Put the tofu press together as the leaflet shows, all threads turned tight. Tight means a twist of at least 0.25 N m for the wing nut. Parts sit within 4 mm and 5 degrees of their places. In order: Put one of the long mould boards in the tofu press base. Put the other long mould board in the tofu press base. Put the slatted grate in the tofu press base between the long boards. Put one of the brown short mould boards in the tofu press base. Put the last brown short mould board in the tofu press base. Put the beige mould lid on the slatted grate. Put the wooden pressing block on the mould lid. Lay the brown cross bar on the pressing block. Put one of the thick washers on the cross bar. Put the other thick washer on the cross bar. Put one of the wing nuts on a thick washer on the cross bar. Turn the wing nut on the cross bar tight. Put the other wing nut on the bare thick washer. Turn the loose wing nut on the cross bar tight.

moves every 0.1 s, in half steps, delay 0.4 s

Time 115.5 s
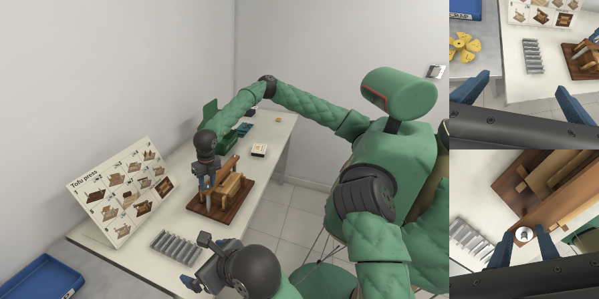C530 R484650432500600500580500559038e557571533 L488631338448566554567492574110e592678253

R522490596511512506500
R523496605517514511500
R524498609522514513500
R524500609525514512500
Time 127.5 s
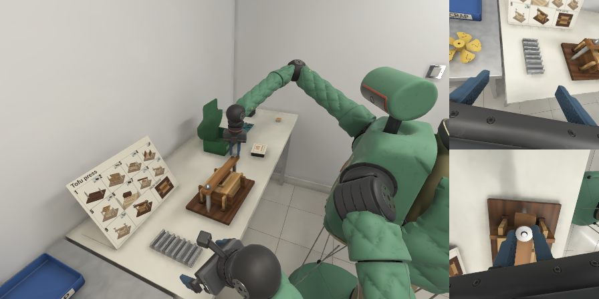C530 R514647492500600500599500485026e603560577 L488631338448566554567492574110e592679253

hold
R502500500500500500513
hold
hold
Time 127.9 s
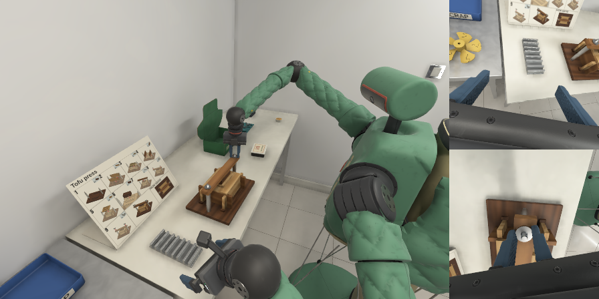C530 R514649492500600500599500485025e602561577 L488631338448566554567492574110e592678253

hold
hold
hold
R504472503
R505448509500498500500
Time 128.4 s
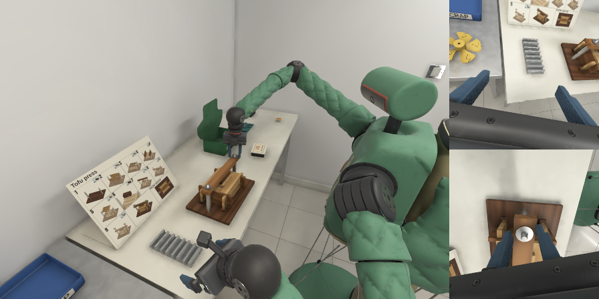C530 R514650492500600500599500485038e602561577 L488631338448566554567492574110e592678253

R508450528502496500500
R512470552504492501500
R518488584508488499500
R520498606516484498496
R521502612522482499500e542494518
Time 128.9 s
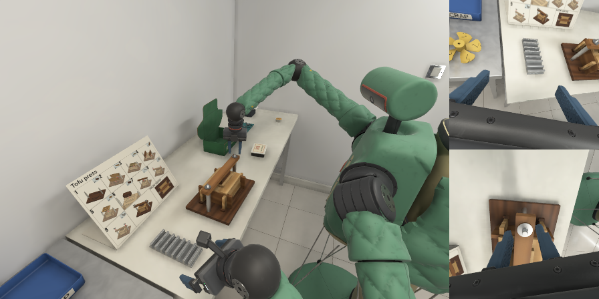C530 R515643494500600500599500486038e604559577 L488631338448566554567492574110e592678253

R523504613526482500500e540490514
R521506612526482500500e540496516
R521510616526482502500e545502521
R521510616520484503500e551508524
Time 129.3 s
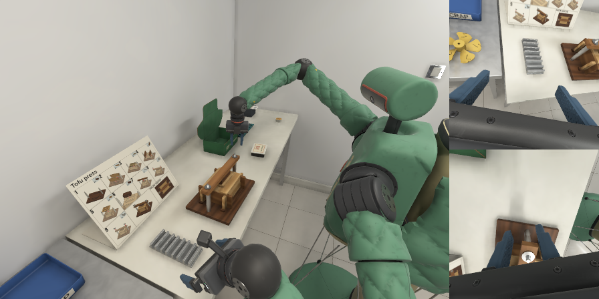C530 R518641513500600509600500496037e614559583 L488631338448566554567493574110e592678253

R521510612512484502500
R522514611506482501500
R520516608504482501500
R520514608502484500500e559530527
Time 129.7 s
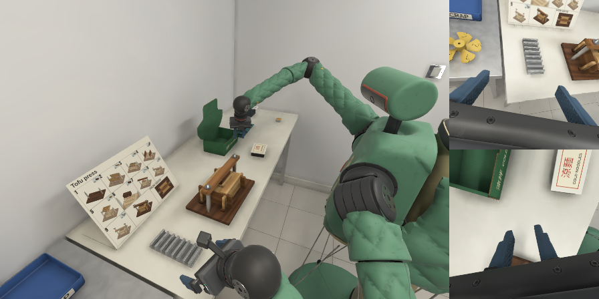C530 R522644538497596527600500509034e626558588 L488631338448566554567492574110e592679253

R521514604500484500500e557526523
R521514604500482500500e557532523
R522514607502482500500e554534520
R522516609502484500500e552532518
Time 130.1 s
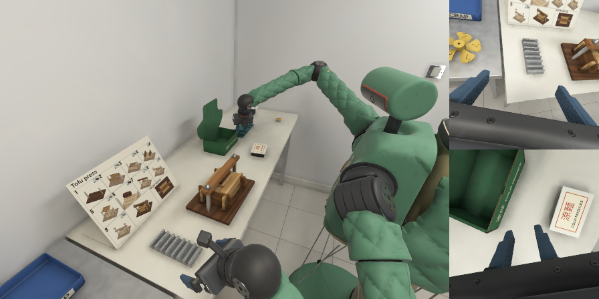C530 R527647562493595530597500522034e641564595 L488631338448566554567492574110e592679253

R520516606500484502500e544530515
R520516606500482502500
R521516604502482500500
R522518607502484500500
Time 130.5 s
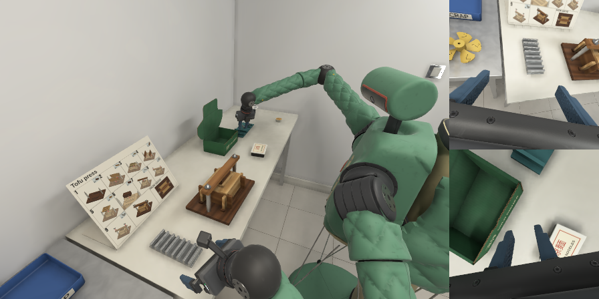C530 R531651585490595529594500535034e655570600 L488631338448566554567492574110e592679253

R522516609500484500500e529524506
R520516606496484499500e519522505
R521516602494484497500e509524505
R525516605489482492500e497524506
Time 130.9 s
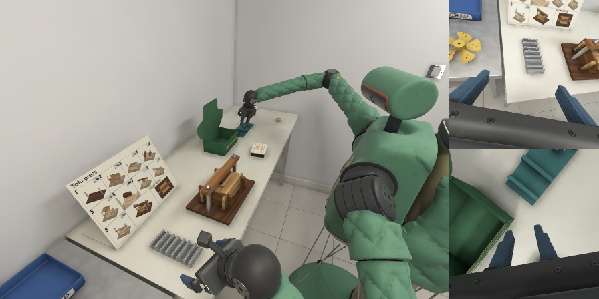C530 R535655608486595527588500547034e665577603 L488631338448566554567492574110e592679253

R525516603484482487500e479522505
R525518601482484485500e461522504
R523518599482484483500e447522502
R525516601482482483500e437522501
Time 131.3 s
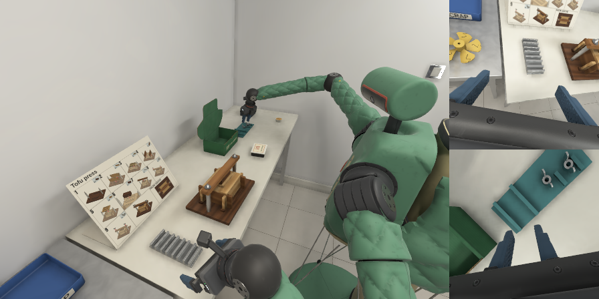C530 R539659632485596521582500558034e671583605 L488631338448566554567492574110e592679253

R524512597486482488500
R520510584493486493500
R516510567499490496500
R509504536500494498500
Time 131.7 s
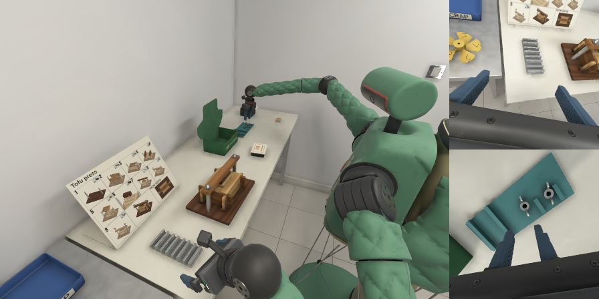C530 R545664654495600506573500568034e665587605 L488631338448566554567493574110e592679253

R504498511
hold
hold
hold
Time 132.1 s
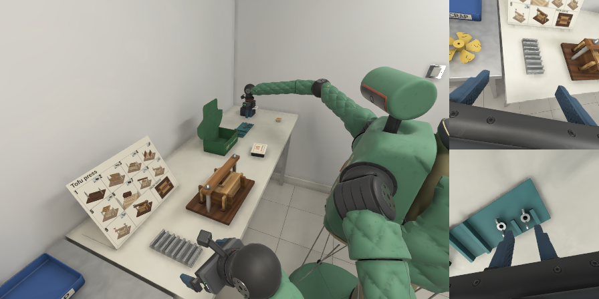C530 R549667671500600499567501575034e656592605 L488631338448566554567493574110e592679253

hold
hold
R500496498
hold
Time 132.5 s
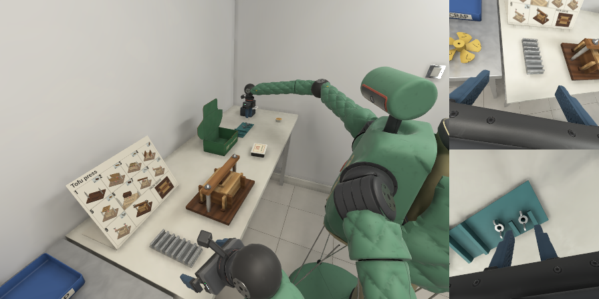C530 R549667672500600500566500575034e655592605 L488631338448566554567493574110e592679253

R500496498
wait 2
R502514498
R500532498
R500544498
R501546496
R503540496
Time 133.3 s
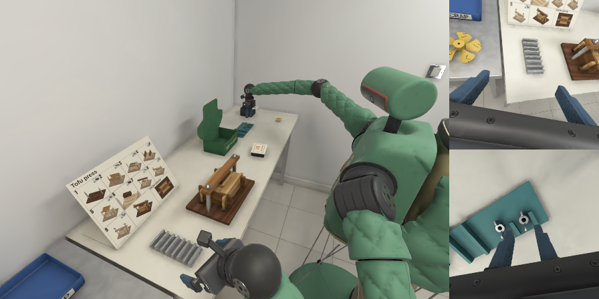C530 R548667671500600500566500575034e655592605 L488631338448566554567493574110e592679253

R502528498
R502524498
R502522498e480508499
R502510500e482506499
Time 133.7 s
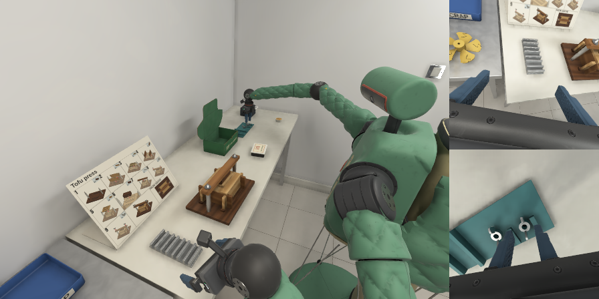C530 R548678671500600500566500575034e654596606 L488631338448566554567493574110e592679253

R500498500e488506498
R502498498e490506498
Re486500498
hold
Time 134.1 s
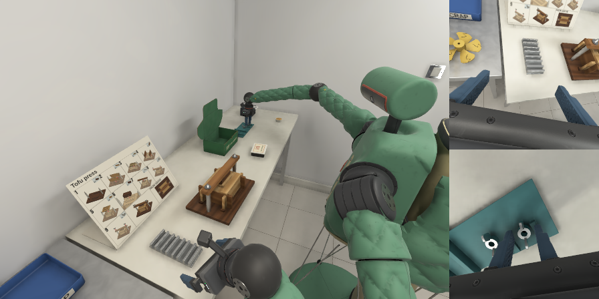C530 R548683671500600500566500575034e653598606 L488631338448566554567493574110e592679253

hold
R502498498500500500466
hold
hold
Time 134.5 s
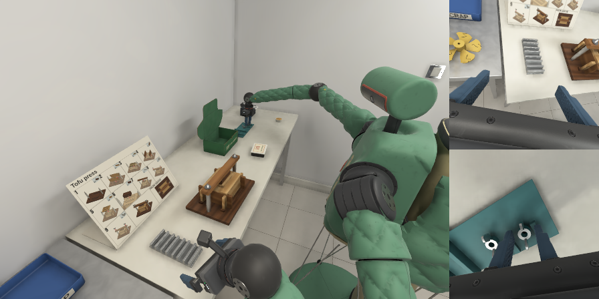C530 R548683671500600500566500575034e653598606 L488631338448566554567493574110e592679253

hold
R502492498
R502470498
R501446492
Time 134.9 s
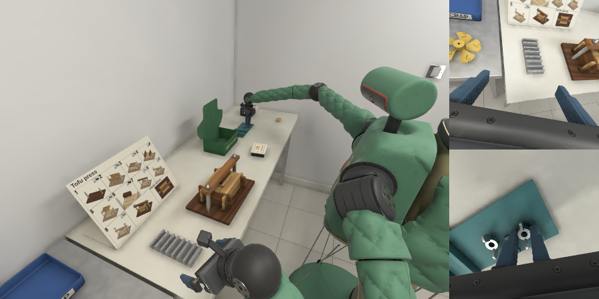C530 R548683671500600500566500575020e653598606 L488631338448566554567493574110e592679253

R496440473502498500500
R491448450504496503500
R485456425505494507500
R482458408508492511500
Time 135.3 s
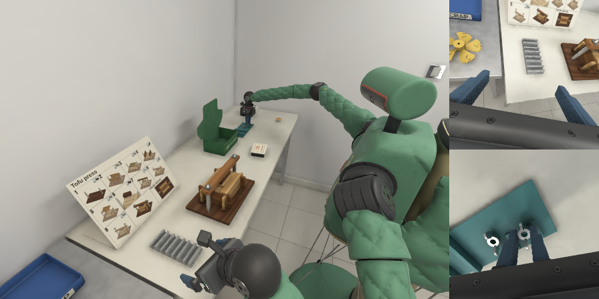C530 R548679671500600500566500575020e653597606 L488631338448566554567493574110e592679253

R479460400512492516500
R479462400513492518500e545482499
R477464399513490520500e537482498
R475466397513490520500
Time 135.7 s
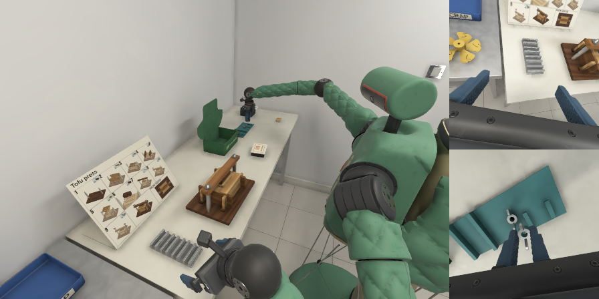C530 R545669659496600504564500577020e660591606 L488631338448566554567492574110e592679253

R479470400510492516500
R479470396506492511500
R480468394503490507500e492484497
R481470396500490502500e483478495
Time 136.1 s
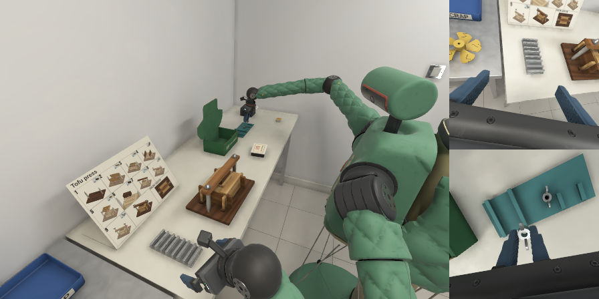C530 R540661637482597514558499581020e671587605 L488631338448566554567492574110e592679253

R481472396498492500500e474480496
R482472394498492500500e468478495
R483472396500490500500e467472493
R484472392500490500500e461474492
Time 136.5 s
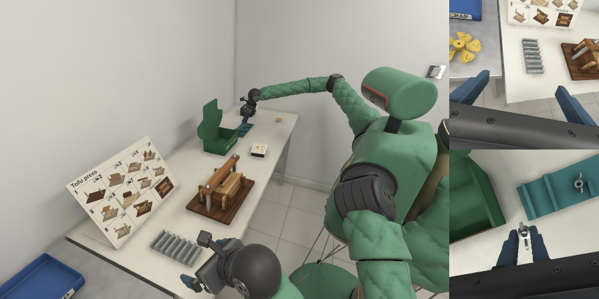C530 R535655614474595517553499585020e675584605 L488631338448566554567493574110e592679253

R483474396498492500500e457476491
R482474394498492500500e453476491
R481474396500490500500e451476491
R482474392500490500500e445472488
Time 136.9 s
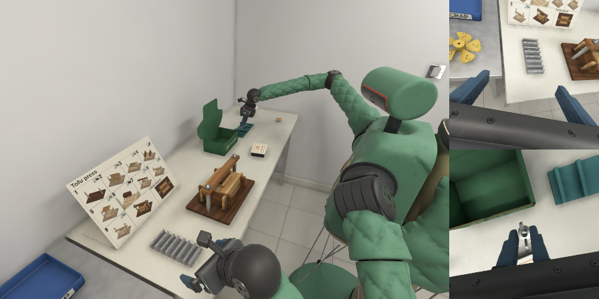C530 R531650591473595515547499588020e670579604 L488631338448566554567492574110e592679253

R484474394498490500500e444468483
R483474396498492502500
R484474394498492500500
R484476392499490496500e427470475
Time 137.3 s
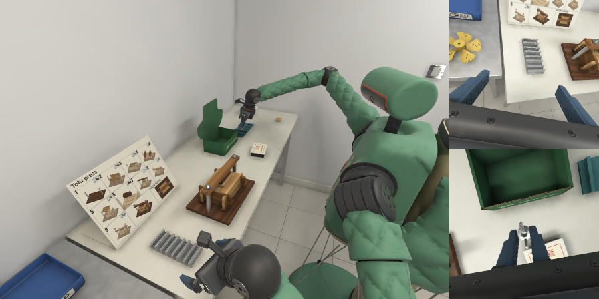C530 R526644568472595513541499591020e661573602 L488631338448566554567492574110e592679253

R486478395497490491500e424466470
R486478395494492485500e414468465
R488480391491492478500e405472459
R488480391492490474500e402476455
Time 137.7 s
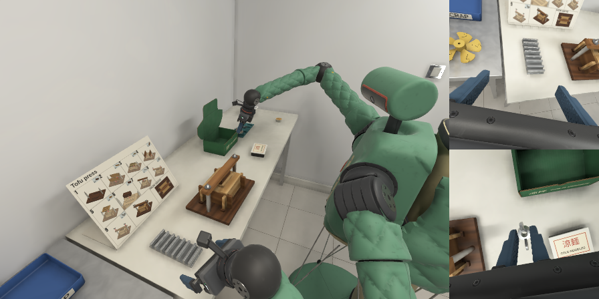C530 R522639544472595511535500594020e649567598 L488631338448566554567492574110e592679253

R490482393493490477500e402482451
R490484393493490479500e403484447
R491492400494492483500
R490500409496492489500
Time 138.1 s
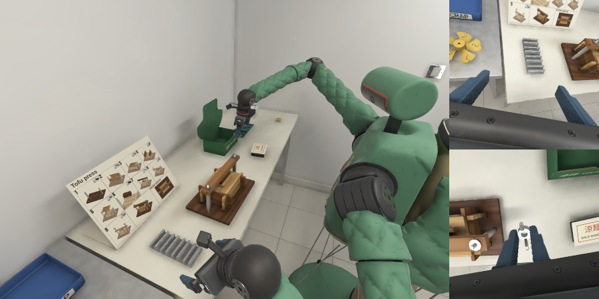C530 R518635521484599505529500596020e631559590 L488631338448566554567492574110e592679253

R493516440
R498526475
R503518494500500500500
hold
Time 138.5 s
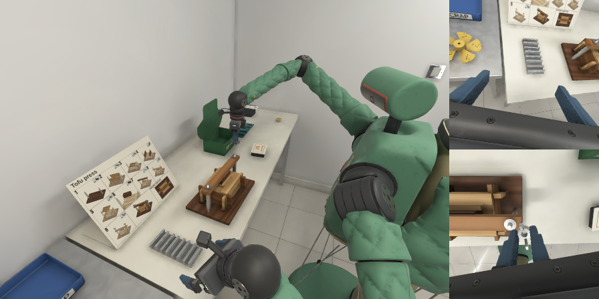C530 R515633498499600501522500598020e612554580 L488631338448566554567492574110e592678253

hold
R502498498
hold
hold
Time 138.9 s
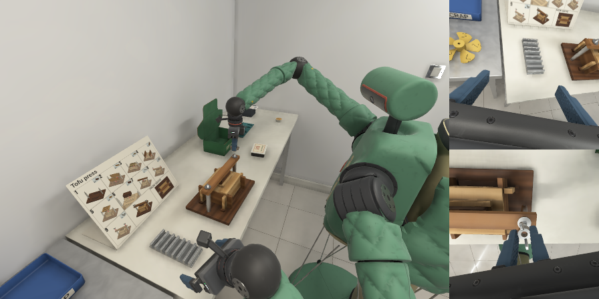C530 R514638492500600500520500598020e605556576 L488631338448566554567493574110e592678253

R504496503
R505498505
hold
hold
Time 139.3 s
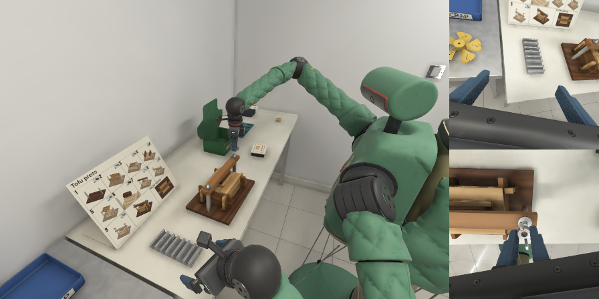C530 R514638492500600500520500598020e604556576 L488631338448566554567492574110e592678253

hold
R502506498
R502518498
R502522500
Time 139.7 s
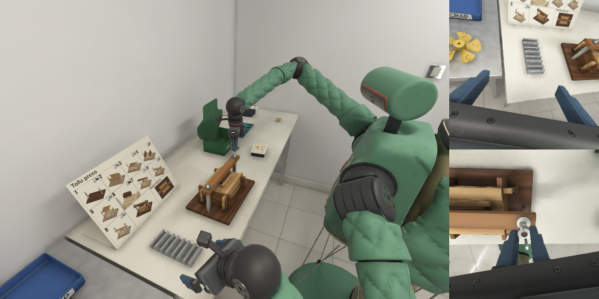C530 R514638492500600500520500598020e605556576 L488631338448566554567492574110e592678253

R502520502
R504518501
R504514501e490506497
R504508501
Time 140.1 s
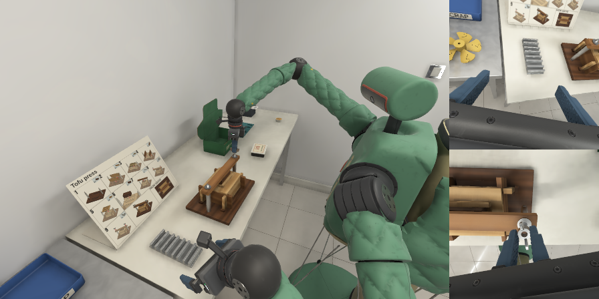C530 R514641492500600500520500598020e604557576 L488631338448566554567492574110e592678253

hold
hold
R502498500500500500534
hold
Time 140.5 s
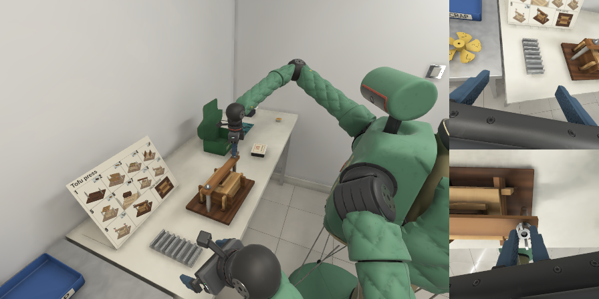C530 R514645492500600500520500598020e603559577 L488631338448566554567492574110e592679253

hold
hold
R502496498
R502488486
R506482473
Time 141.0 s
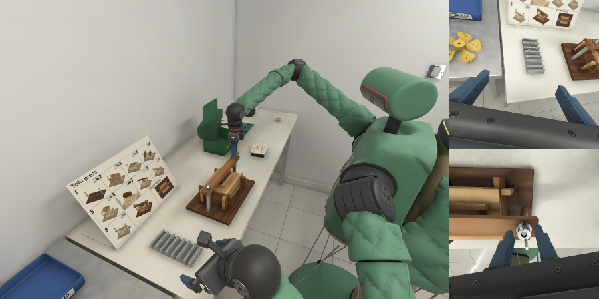C530 R514645492500600500520500598045e603559577 L488631338448566554567492574110e592679253

R528486462500498500500
R545494454500494500500
R526498451500492500500
R491498454498488500500e458500469
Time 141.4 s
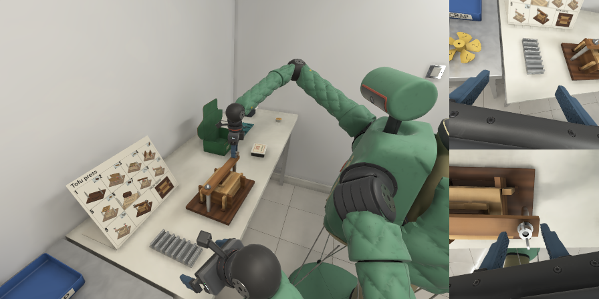C530 R514644491500600500520500598054e602558576 L488631338448566554567492574110e592679253

R457498475498486500500
R438498509500486500500
R445498540500486500500
R471498558500486502500
